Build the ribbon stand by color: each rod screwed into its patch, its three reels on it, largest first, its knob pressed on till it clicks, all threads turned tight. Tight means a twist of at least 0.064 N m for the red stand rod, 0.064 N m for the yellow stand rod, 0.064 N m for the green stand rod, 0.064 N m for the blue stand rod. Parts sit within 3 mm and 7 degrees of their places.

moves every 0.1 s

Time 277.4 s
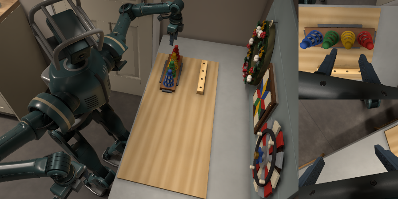C551 R435721328501600500547500588110e361679329 L535721541500600500543500590052e471693569

L495492501500500500540
L499498500500500500540
L500500500500500500540
L500500500500500500535
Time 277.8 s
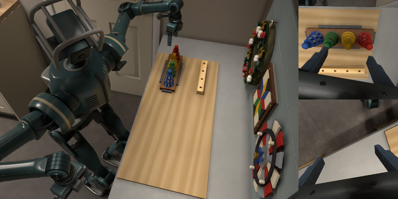C551 R435721328501600500547500588110e361679329 L534720541500600500543500590088e470691569

L500500500
hold
hold
hold
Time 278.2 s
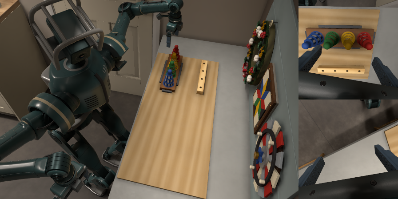C551 R435721328501600500547500588110e361679329 L534720541500600500543500590110e470691569

hold
hold
hold
hold
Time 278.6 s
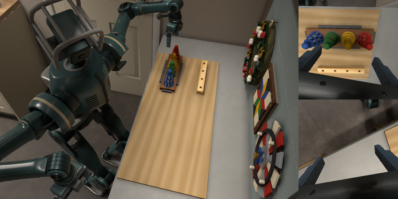C551 R435721328501600500547500588110e361679329 L534720541500600500543500590110e470691569

hold
hold
hold
hold
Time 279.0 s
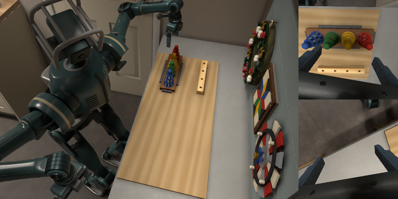C551 R435721328501600500547500588110e361679329 L534720541500600500543500590110e470691569

done
